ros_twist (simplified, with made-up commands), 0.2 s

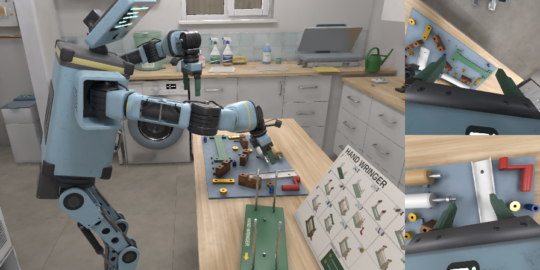R 650 -348 85, 39 -10 -91, -24 -97 0, 73. L 426 -74 336, 1 0 -100, 0 100 0, 110. Base. Camera -117 -1323 689, 39 84 -38, 90 -43 -1

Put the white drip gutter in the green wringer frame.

right_twist: {linear: {x: 0.010, y: -0.015, z: -0.014}, angular: {x: 0.01, y: 0.02, z: -0.02}}
right_gripper: {position: 0.073}
left_twist: {linear: {x: 0.000, y: 0.000, z: 0.000}, angular: {x: 0.00, y: 0.00, z: 0.00}}
left_gripper: {position: 0.110}
cmd_vel: {linear: {x: 0.000, y: 0.000}, angular: {z: 0.00}}
